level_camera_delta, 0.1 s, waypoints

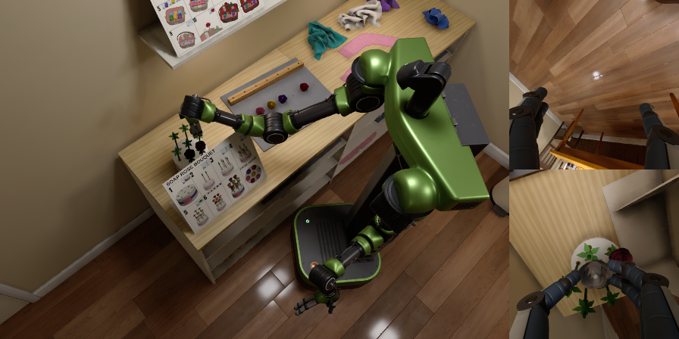R -246 1319 887, 1 100 -3, 42 -4 -91, 36, tips 0 -27 145, 12 27 147, -12 27 146. L 249 1563 190, -30 88 -37, 94 33 2, 126, tips 0 75 145, 12 -74 147, -12 -74 147. Base. Camera 2367, 1 88 47, 100 -1 0

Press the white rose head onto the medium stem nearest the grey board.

R504501506500501499485t500522492i500480494m500480494 L500500500500500500500 B500500500
